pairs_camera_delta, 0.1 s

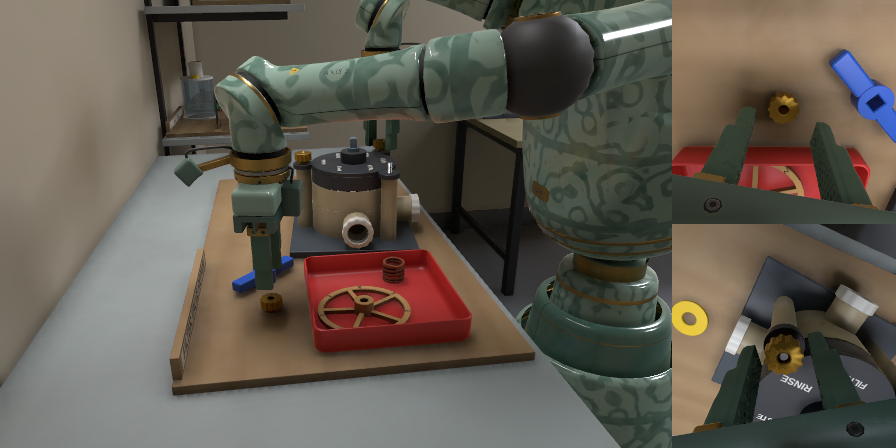R 78 -145 943, 2 93 37, 67 27 -69, 38. L -83 56 675, 2 92 39, 9 -39 92, 44. Base. Camera 372, -2 -93 -37

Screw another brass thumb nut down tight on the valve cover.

R: position x=-1 y=+1 z=+0 grip=-38
